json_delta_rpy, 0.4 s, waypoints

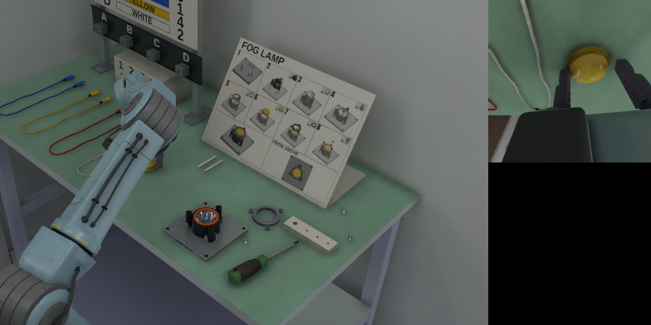R 589 347 822, 0 -1 -100, 25 -97 1, 58. Base. Camera -241 -696 1807, 62 51 -60, 66 -75 5

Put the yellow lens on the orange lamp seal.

{"arm": {"position": {"x": 0.2, "y": -0.1, "z": 0.0}, "rotation": {"roll": 0.0, "pitch": -0.1, "yaw": -0.3}, "grip": 0.57}, "base": {"forward": -0.2, "left": 0.0, "turn_left": 0.0}}
